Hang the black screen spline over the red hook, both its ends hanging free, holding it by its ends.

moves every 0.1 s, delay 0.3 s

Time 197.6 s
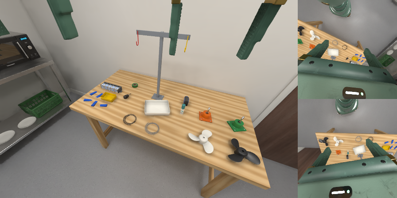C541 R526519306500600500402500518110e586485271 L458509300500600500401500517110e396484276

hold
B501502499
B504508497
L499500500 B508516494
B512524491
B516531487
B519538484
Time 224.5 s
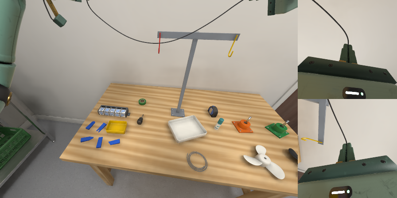C541 R582498378498517599456412514002e618514266 L443498400533517593407488535002e400543308

R502512522 L504511521
R500521511500499500500 L503521511500501500500
R497529502499497501500 L503529501498502501500e494515496
R495533492497497502500 L504533491497503500500e486519491
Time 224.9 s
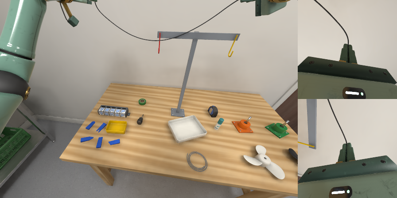C541 R583501390498516599456411513002e613516273 L446501412533514593407488535002e408543313

R492535484496497503500 L504535483495503499500e483522488
R488536477495496504500 L505536475494504498500
R485537474494496505500 L506537471493504497500
R482540475493496505500 L509541471492505496500
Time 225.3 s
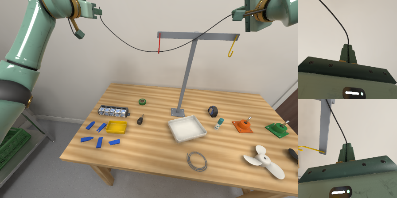C541 R581514388494519598457411514002e617523272 L447514410536518591408490538002e404551310

R479546479493496506500 L513546473491505496500
R476551484492495506500 L518551477491505496500e499534487
R475554487492495506500 L521555480490505497500e507538488
R475555489492495506500 L522556482490505497500e511537488
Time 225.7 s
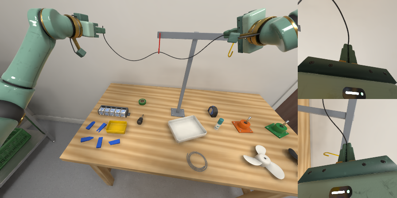C541 R574531378487526596463409520002e622530267 L451531399543525587410499545002e397562303

R475554490492495506500 L522554483490505497500e511533487
R474554494492496505500 L524555487491504497500
R474553500492497505500 L525554493491503498500
R474554507492497504500 L526554499491503499500
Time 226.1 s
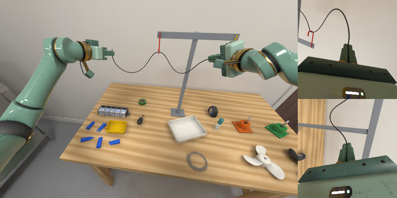C541 R563554373477536591470409528002e622539268 L460555391550535579414510550002e400577297

R476553511492497503500 L527552503491503499500
R476552511492497503500 L527552504491502499500
R476551511492498503500e477518519 L527551503491502500500
R476549511492498503500 L526550503492502500500
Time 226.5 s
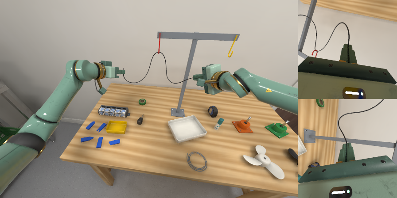C541 R554574375472543586473411536002e618547272 L469574389554542573416517552002e405584295

R478546511493498502500 L524546504493502500500
R482542510494498501500 L521541504494502501500
R486536510496498500500 L517535504496502502500
R488531509497498499500 L515531505497502502500
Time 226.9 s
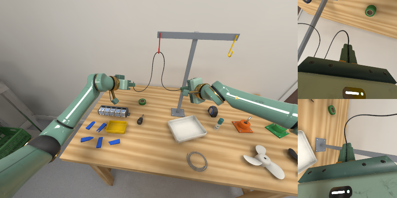C541 R543598380466552578476415547002e606557281 L482598391557551564418525552002e417591295

R490526508498499499500 L512527505498502502500
R492520506498499499500 L509520503
R495513504 L506513501499501501500
R498505502 L503506500
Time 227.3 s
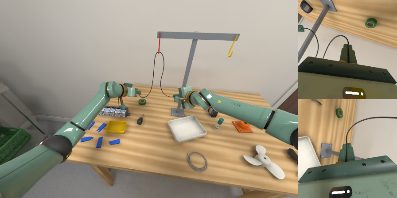C541 R537612384464556575474417550002e597562286 L488612394557556560419526553002e425593297

hold
hold
hold
hold
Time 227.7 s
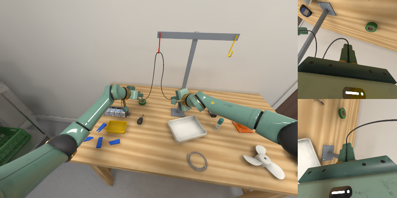C541 R536615385464557574474418551002e594563287 L490615394558557559420525554002e427593297

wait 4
R500500499500500500533 L499499499500500500533
hold
L500499500
R500499500
L500499499
R502497496 L497497496
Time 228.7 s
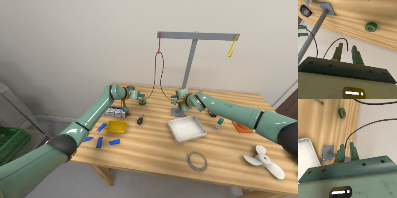C541 R536615385464557574474418551035e595563287 L489615394557557559420525554035e427593297

R505494489 L492494491
R511489479 L483489484e476502491
R517484470 L476484477
R520480464 L471480472
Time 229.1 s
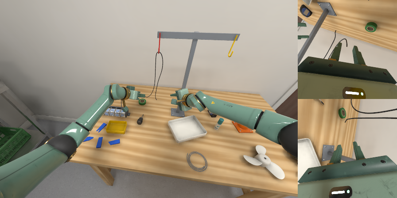C541 R536615385464557574474418551035e595563287 L489615394558557559420525554035e426593297

R521478462 L468478469500500500500
R521479462e534484473 L468479470
R520480464 L470481471499500500500
R516484470 L476484477e479499483
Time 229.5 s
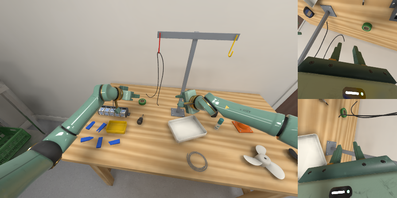C541 R543608372464557574474418551035e611560276 L478608384557557559419525554035e410594289

R511489479500499499500 L483488483e489502487
R506494489 L491493491
R503497496
L499500500
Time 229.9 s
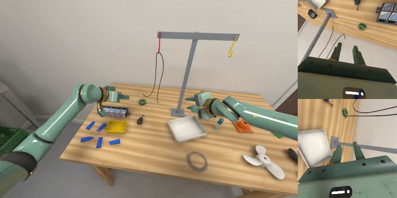C541 R551601358464557574474418551035e621555267 L467601373557557559419525553035e400594282

hold
hold
hold
hold
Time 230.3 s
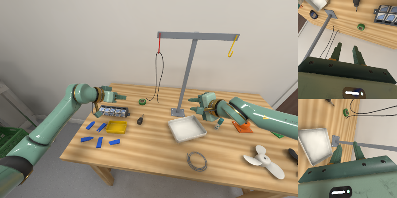C541 R552599356464557574473418551035e622554266 L465600372557557559419526553035e400594281

hold
hold
hold
hold
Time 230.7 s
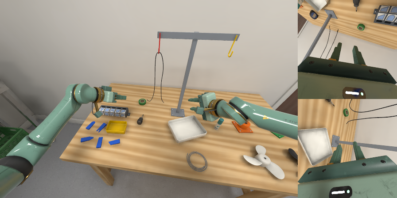C541 R552600356464557574473418551035e622554266 L465600372557557559419526553035e400594281

hold
hold
hold
hold
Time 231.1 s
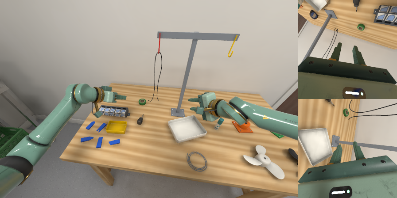C541 R552600356464557574473418551035e622554266 L465600372557557559419526553035e400594281

hold
hold
hold
hold
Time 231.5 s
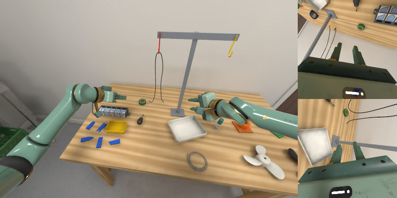C541 R552600356464557574473418551035e622554266 L465600372557557559419526553035e400594281

hold
hold
hold
hold
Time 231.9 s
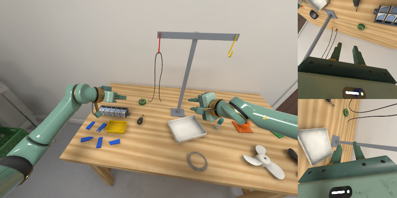C541 R552600356464557574473418551035e622554266 L465600372557557559419526553035e400594281

hold
hold
hold
hold
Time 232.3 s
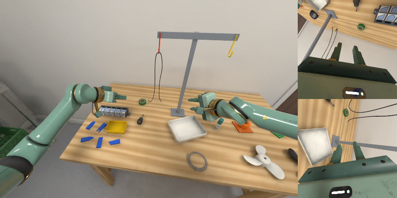C541 R552600356464557574473418551035e622554266 L465600372557557559419526553035e400594281

done
